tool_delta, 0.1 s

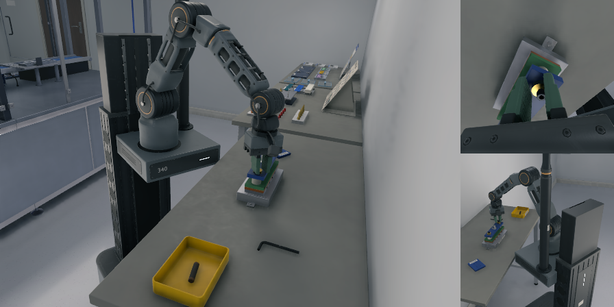R 111 406 816, 0 100 -1, -95 0 -32, 20. Base. Camera 520, 2 41 91, 100 -6 0

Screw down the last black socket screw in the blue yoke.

R482495499501500500498
